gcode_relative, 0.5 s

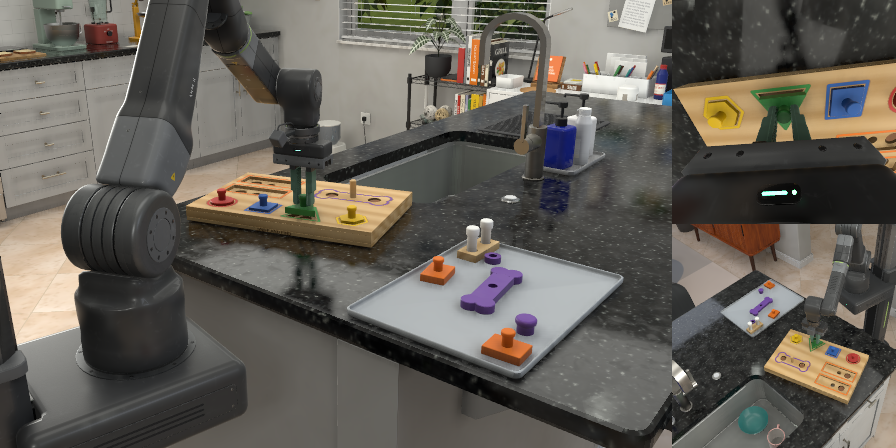R 529 256 70, 0 0 -100, -48 88 0, 18. Base. Camera -248 -881 531, 56 75 -35, 80 -60 -1

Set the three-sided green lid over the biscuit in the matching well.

G91 G1 X-0.1 Y-2.2 Z-2.6 A0.0 B0.0 C-0.2 S0.3
